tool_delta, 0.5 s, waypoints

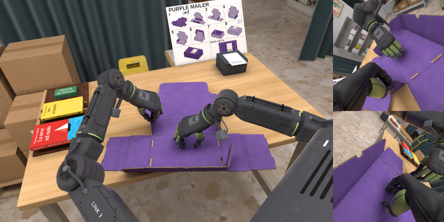R 41 644 570, -1 99 10, -100 -2 7, 28, tips 15 25 123, 20 69 125, 4 68 125, -13 71 122, -27 73 109. L -91 591 662, 0 97 26, -100 -1 2, 1, tips 15 -38 125, 21 -54 126, 4 -54 126, -13 -53 122, -27 -53 109. Base. Camera 1461, -4 64 76, 100 6 0

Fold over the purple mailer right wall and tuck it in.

R501497514502500501499t501501500i501499500m500501500r501500500l500500500 L529496490491503494499t504468485i499513493m501508495r501504498l500502500 B500500500
